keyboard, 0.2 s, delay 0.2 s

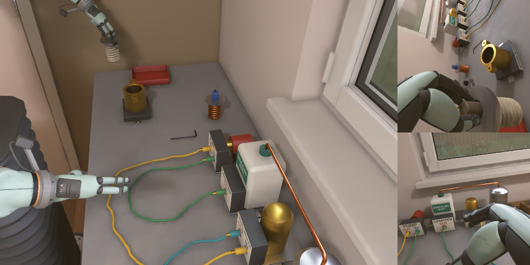R -191 505 471, 21 62 76, 97 -2 -25, 81, tips 13 -10 103, 18 89 104, 3 90 105. L -340 513 1216, 27 92 28, -75 2 66, 18, tips 14 -23 104, 20 -54 106, 5 -55 105. Base. Camera 751, 1 63 78, 100 -1 0

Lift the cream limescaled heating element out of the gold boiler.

L> a3 f38 w4 x15
